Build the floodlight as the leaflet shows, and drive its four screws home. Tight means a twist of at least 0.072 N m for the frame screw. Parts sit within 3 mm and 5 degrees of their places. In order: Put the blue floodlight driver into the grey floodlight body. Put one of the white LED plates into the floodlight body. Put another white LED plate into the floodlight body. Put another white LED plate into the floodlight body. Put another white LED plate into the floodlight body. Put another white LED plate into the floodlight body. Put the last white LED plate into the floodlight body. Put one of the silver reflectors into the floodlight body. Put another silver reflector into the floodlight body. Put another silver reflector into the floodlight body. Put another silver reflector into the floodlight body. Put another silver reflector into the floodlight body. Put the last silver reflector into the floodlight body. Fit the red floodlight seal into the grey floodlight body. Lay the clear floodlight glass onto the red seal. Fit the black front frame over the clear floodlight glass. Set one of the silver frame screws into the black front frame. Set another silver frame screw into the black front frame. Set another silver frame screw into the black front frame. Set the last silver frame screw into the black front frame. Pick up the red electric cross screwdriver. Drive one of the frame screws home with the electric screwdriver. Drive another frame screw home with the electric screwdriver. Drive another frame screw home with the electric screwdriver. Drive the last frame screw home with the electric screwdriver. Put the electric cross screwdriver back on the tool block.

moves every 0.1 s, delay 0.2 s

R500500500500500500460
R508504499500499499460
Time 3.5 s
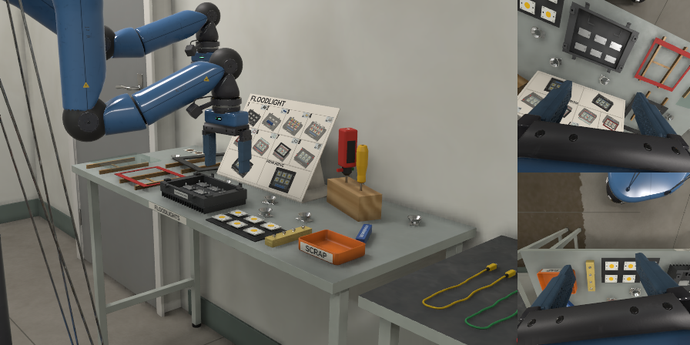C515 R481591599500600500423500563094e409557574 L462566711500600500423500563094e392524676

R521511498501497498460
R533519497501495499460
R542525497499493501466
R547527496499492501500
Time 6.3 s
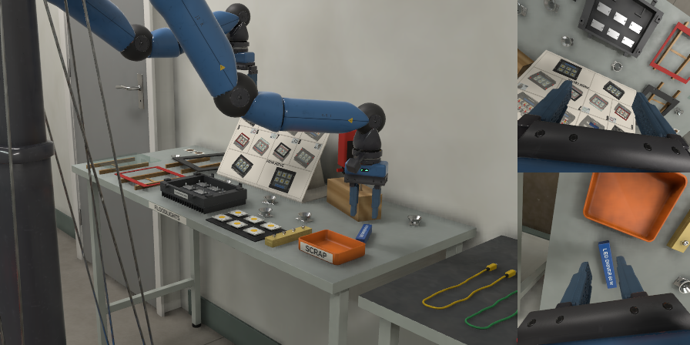C515 R563622609500600500405500532040e486546590 L483567720499600500418500557094e415524679

hold
hold
hold
hold
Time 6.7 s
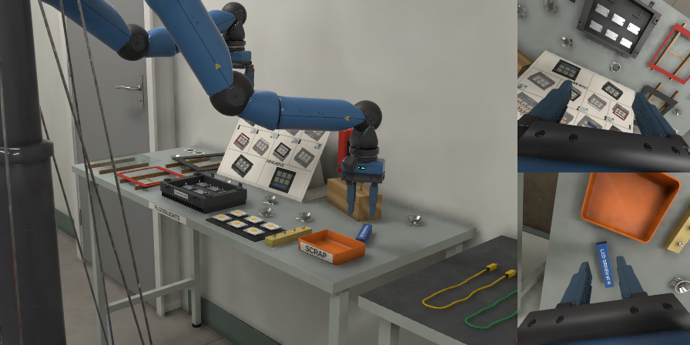C515 R561621609500600500405500532040e485546590 L481566719500600500418500557094e415524679

hold
hold
hold
hold
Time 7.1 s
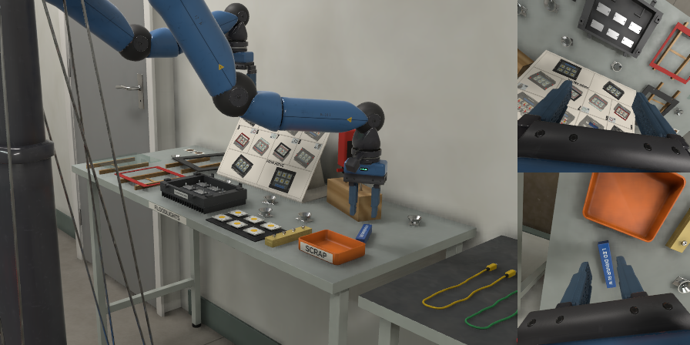C515 R562621609500600500405500532040e485546590 L482566719500600500418500557094e415524679

R500504500e500504500 L500504500e500504500
R501509500e500509500 L501509500e500509500
R501511500e500511500 L501511500e500511500
R500506500e500507500 L500506500e500507500
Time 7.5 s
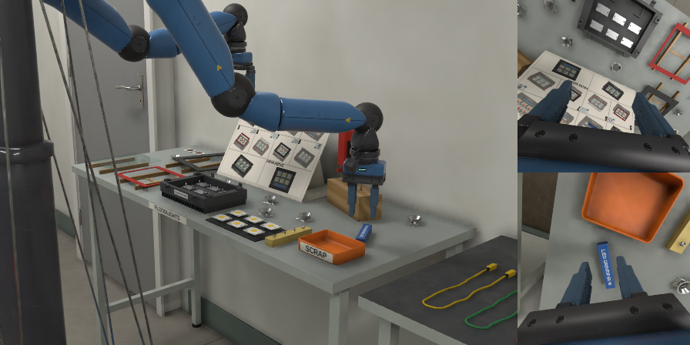C515 R562624609500600500405500532040e485548590 L482569719500600500418500557094e415526679

hold
hold
hold
hold
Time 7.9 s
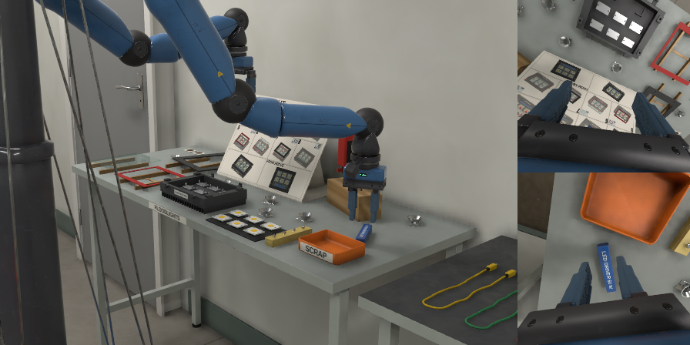C515 R562625609500600500405500532040e485550590 L482570719500600500418500557094e415528679

R500496500
R500493500
R501496501
R501500501
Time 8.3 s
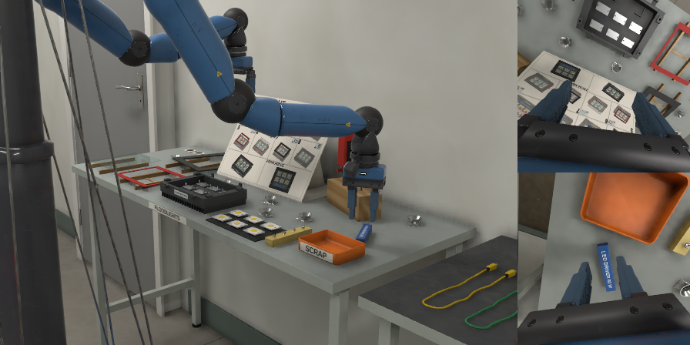C515 R562623609500600500405500532040e485550590 L482570719500600500418500557094e415528679

R501503501
R501505500
R500504500
hold
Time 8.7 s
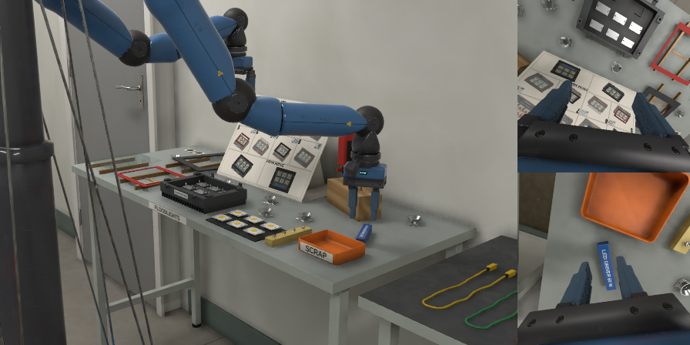C515 R562624609500600500405500532040e486550591 L481570719500600500418500557094e415528679

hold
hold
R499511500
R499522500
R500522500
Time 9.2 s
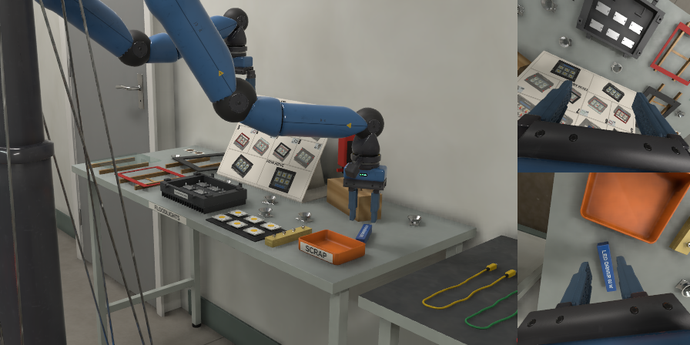C515 R562627609500600500405500532040e486549591 L481570719500600500418500557094e415528679

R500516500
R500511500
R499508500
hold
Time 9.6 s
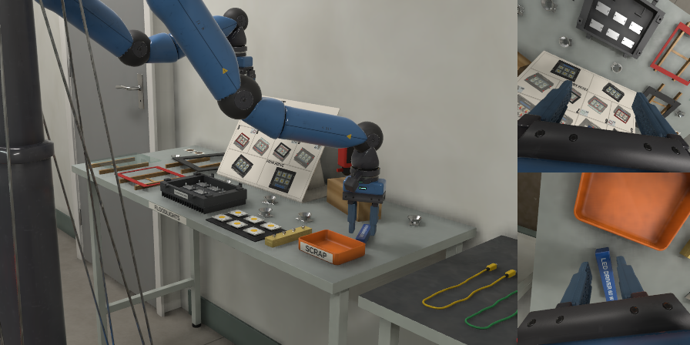C515 R562634609500600500405500532040e489548591 L482570719500600500418500557094e415528679

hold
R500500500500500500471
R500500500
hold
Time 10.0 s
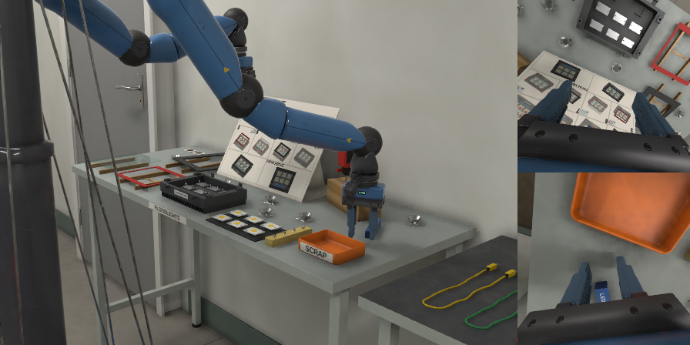C515 R562636609500600500405500532040e490547591 L481570719500600500418500557094e415528679

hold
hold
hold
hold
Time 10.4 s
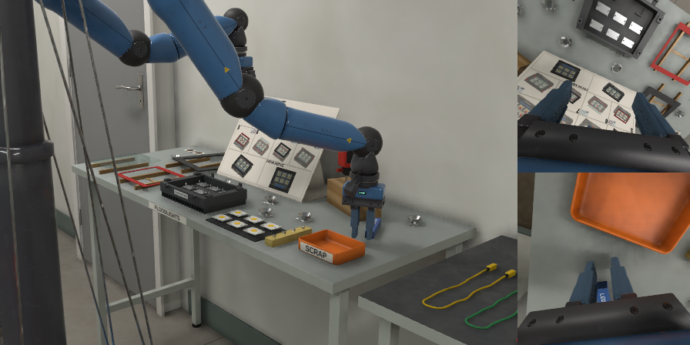C515 R562636609500600500405500532011e490547591 L482570719500600500418500557094e415528679

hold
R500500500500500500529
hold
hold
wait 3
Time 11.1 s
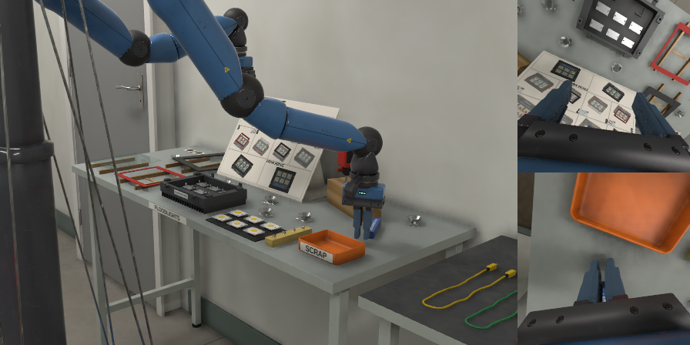C515 R562636609500600500405500532024e490547592 L482570719500600500418500557094e415528679

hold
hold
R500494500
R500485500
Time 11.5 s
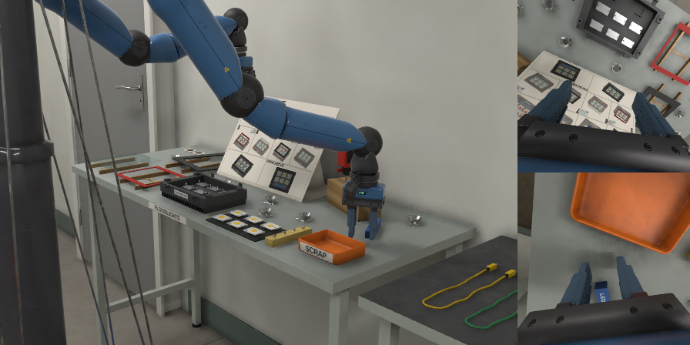C515 R562636609500600500405500532040e490547592 L481570719500600500418500557094e415528679

R499481500
R499482500
R500487500
hold
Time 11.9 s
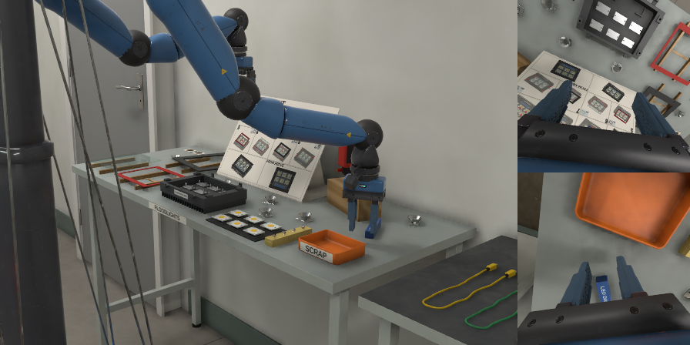C515 R562630609500600500405500532040e487549591 L482570719500600500418500557094e415528679

hold
R500500500
hold
R499497500
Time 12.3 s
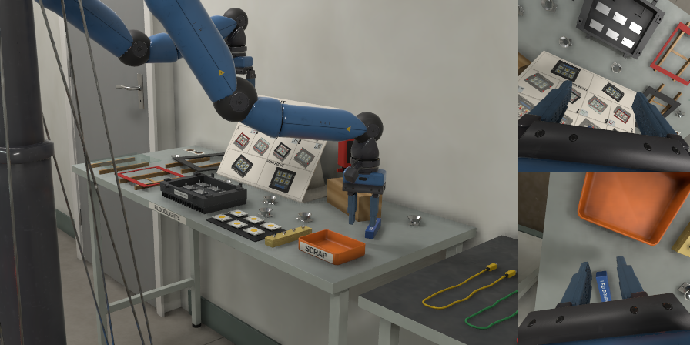C515 R562628609500600500405500532040e486549591 L481570719500600500418500557094e415528679

R499494500
R503491504500501498500
R508491513499501496500
R514495522498502493500
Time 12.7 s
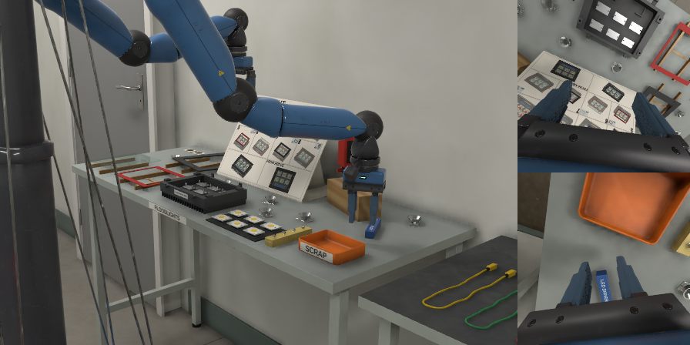C515 R562625610501600500406501533040e486550591 L481570719500600500418500557094e415528679

R518502528497503491500
R516507526497502492500
R510509516
R504507506
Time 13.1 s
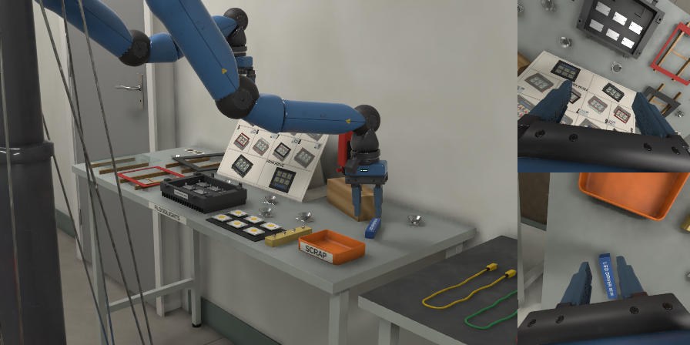C515 R569626621512599495407513536040e489547597 L481570719500600500418500557094e415528679

R500503501
hold
R499499499500500500500
hold
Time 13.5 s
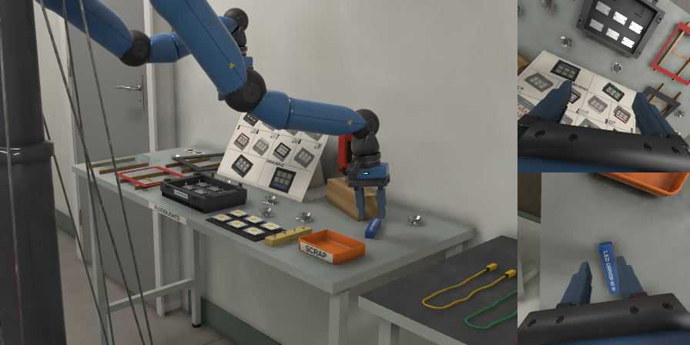C515 R570628622513599495408514536040e491546598 L482570719500600500418500557094e415528679

R500505500
R499514500500498500500
R499516500500497500500
R499514499
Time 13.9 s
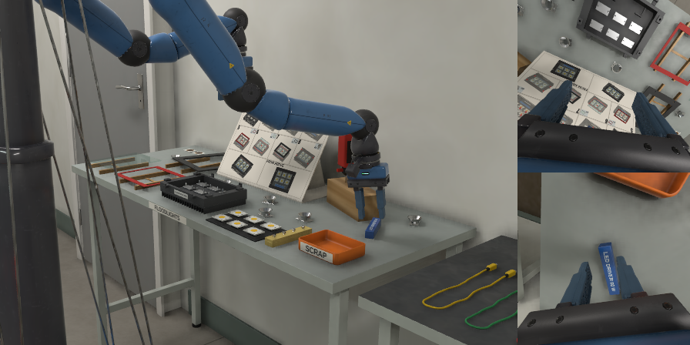C515 R570631622513599495407514534040e492545598 L481570720500600500418500557094e415528679

R500510499
R500507500
R499504500
hold
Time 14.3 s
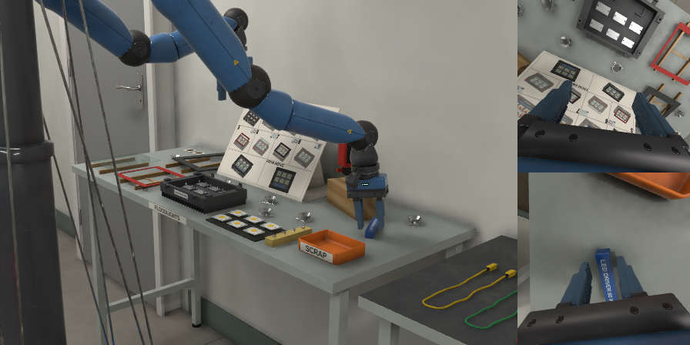C515 R570635622513599495407514533040e495543599 L482570719500600500418500557094e415528679

hold
R500500500500500500471
hold
hold
hold
